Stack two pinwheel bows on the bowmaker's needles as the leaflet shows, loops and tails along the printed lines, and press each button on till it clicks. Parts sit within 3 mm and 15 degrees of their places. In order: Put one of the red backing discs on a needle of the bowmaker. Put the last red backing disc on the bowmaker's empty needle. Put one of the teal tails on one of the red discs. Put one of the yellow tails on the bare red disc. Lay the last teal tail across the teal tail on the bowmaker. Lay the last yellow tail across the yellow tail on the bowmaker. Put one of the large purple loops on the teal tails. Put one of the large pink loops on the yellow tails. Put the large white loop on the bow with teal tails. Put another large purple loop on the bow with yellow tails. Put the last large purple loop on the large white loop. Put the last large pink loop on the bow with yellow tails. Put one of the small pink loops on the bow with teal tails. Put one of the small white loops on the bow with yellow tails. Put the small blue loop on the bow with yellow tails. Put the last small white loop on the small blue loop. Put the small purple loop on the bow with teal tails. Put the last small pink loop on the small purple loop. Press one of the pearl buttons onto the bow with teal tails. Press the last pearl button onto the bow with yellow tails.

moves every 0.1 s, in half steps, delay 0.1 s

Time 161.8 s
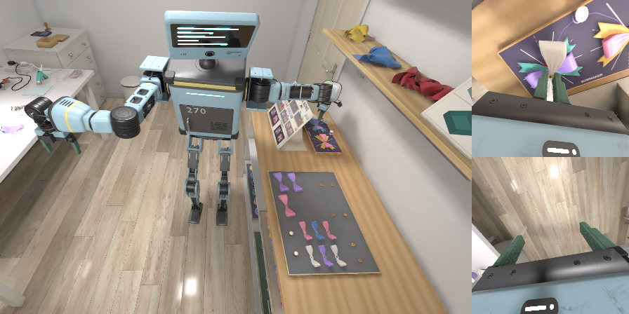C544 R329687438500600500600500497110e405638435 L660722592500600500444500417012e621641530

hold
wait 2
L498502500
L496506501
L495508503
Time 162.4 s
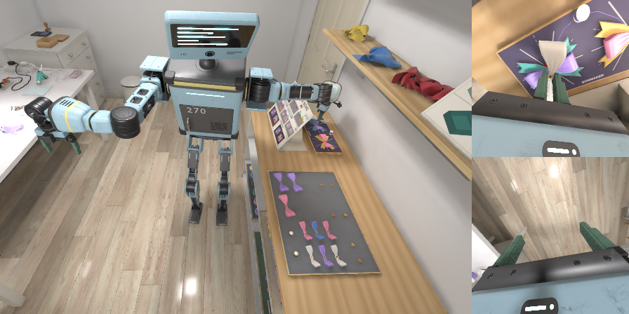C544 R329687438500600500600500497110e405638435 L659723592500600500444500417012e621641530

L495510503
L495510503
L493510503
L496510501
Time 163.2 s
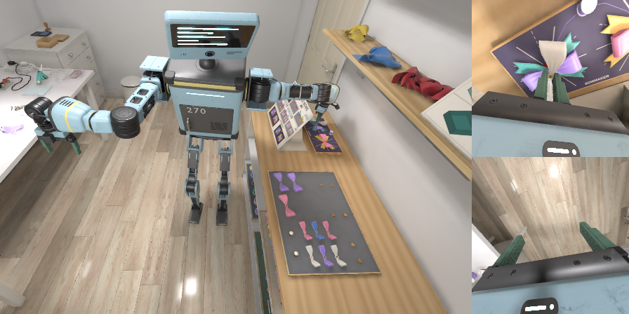C544 R329687438500600500600500497110e405638435 L658727592500600500444500417012e620642532

L500512500
L500510500
L500510500
L500510500
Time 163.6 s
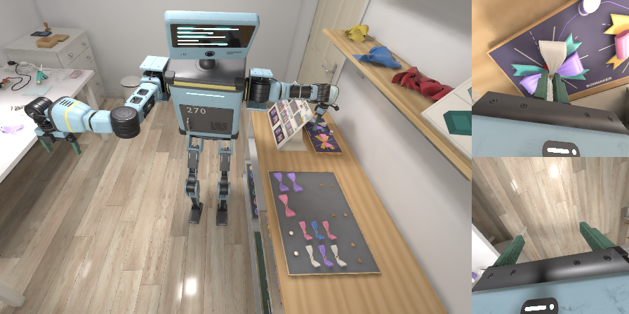C544 R329687438500600500600500497110e405638435 L658730592500600500444500417012e620643533

hold
L500502500
hold
hold
L500500500500500500510
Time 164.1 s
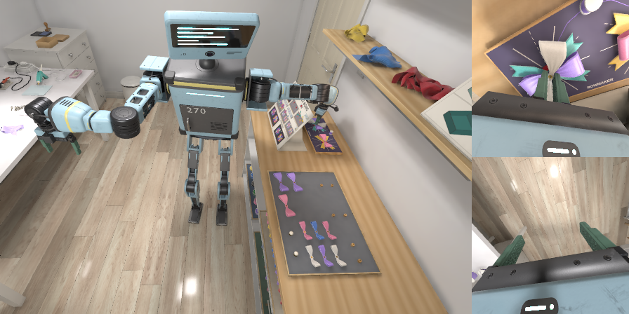C544 R329687438500600500600500497110e405638435 L658731592500600500444500417012e620643533

L500500500500500500507
hold
hold
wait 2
L500482500
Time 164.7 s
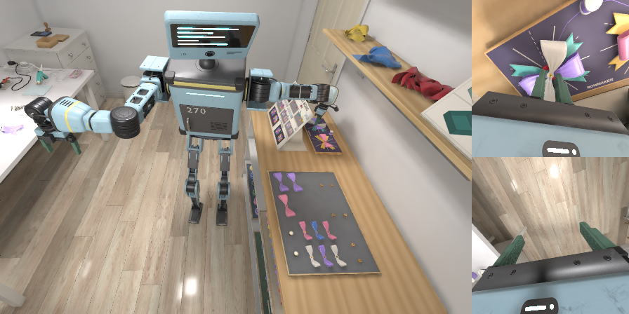C544 R329687438500600500600500497110e405638435 L658731592500600500444500417019e620643533

L500462500
L502450492
L506448481500502500512
L513458454500504500500
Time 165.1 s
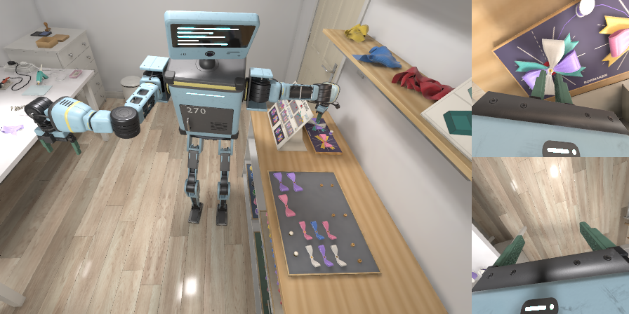C544 R329687438500600500600500497110e405638435 L658724592500600500444500417019e621641530

L518472424500508502500
L520486404500510502500
L520494398500510500500
L516500395500512500500
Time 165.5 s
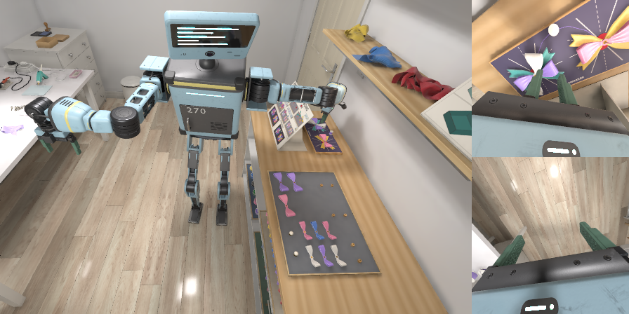C544 R329687438500600500600500497110e405638435 L662717574500600501439500421031e622638510

L512500396500514502500
L506500395498514501500
L502500394498514500500
L496502392500514500500
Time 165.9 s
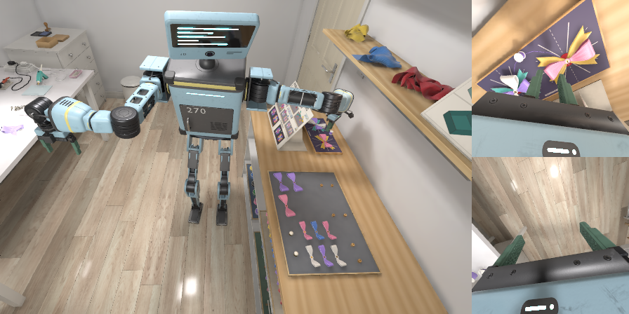C544 R329687438500600500600500497110e405638435 L665717551500600500431500427031e619635491

L490500393500514500500
L483500395500514500500
L476500398500514502500
L470500399500516502500e456478426
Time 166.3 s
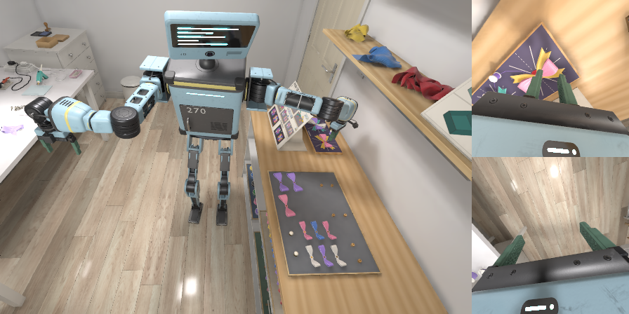C544 R329687438500600500600500497110e405638435 L662717528500600500424500435031e612633473

L464500399500516500500
L457500404500514500500
L450500408500514502500
L443500411500516502500
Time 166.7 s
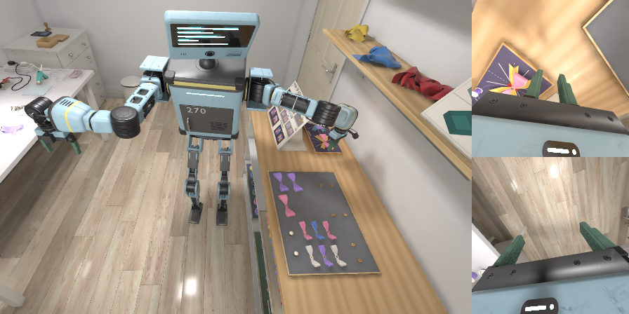C544 R329687438500600500600500497110e405638435 L654717506500600500417500444031e600629458

L438500414500516500500
L433500419500514500500e427474444
L427500424500514502500e429476453
L422500428500514502500e422476455
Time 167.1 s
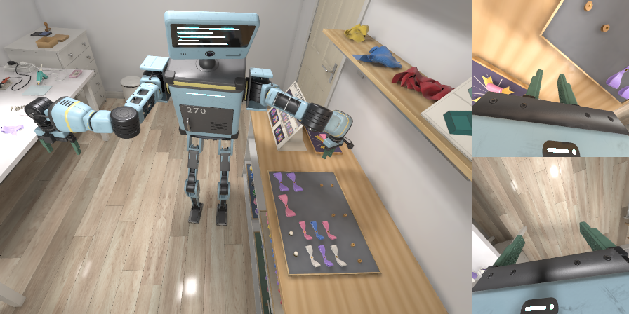C544 R329687438500600500600500497110e405638435 L640717487500600500411500454031e584624445

L419500432500514500500e415476458
L416500435500514500500
L411500440500514502500
L410500444500514502500
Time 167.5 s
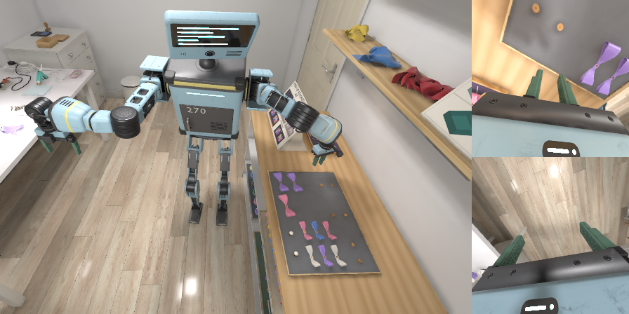C544 R329688438500600500600500497110e405638435 L624717474500600500407500463031e570620438

L409504448502512500500
L414516453500510500500
L423530461500510500500e432502490
L448546476500508502500
